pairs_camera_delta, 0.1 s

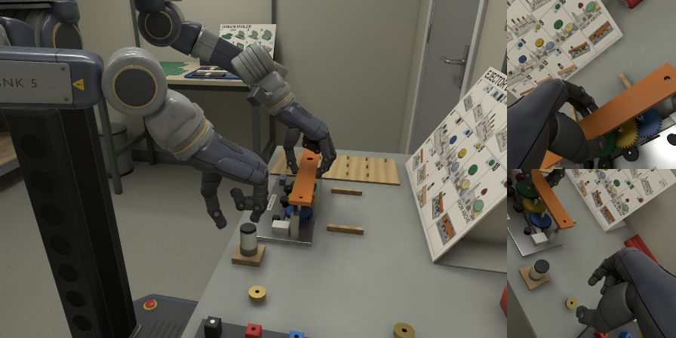R -22 69 544, 2 91 42, 96 -14 25, 20, tips 15 22 124, 15 72 125, 6 43 74, -10 40 66, -21 39 59. L 110 0 785, 1 91 41, -97 -8 21, 33, tips 15 -25 124, 23 -73 125, 6 -73 125, -10 -43 56, -22 -42 51. Base. Camera 426, -2 -91 -42

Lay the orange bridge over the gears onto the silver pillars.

R: position x=+0 y=+0 z=+0 grip=+1 thumb thumb_x=+0 thumb_y=+0 thumb_z=+0 index index_x=+0 index_y=+0 index_z=+0 middle middle_x=+0 middle_y=+0 middle_z=+0 ring ring_x=+0 ring_y=+0 ring_z=+0 little little_x=+0 little_y=+0 little_z=-1 | L: position x=-8 y=+2 z=+2 rotation rx=+0.2 ry=+0.4 rz=+0.6 grip=-15 thumb thumb_x=+1 thumb_y=-19 thumb_z=-5 index index_x=-1 index_y=+9 index_z=-2 middle middle_x=+0 middle_y=+9 middle_z=-3 ring ring_x=+0 ring_y=+0 ring_z=+0 little little_x=+0 little_y=+0 little_z=+0 | base forward=+0 left=+0 turn_left=+0.0
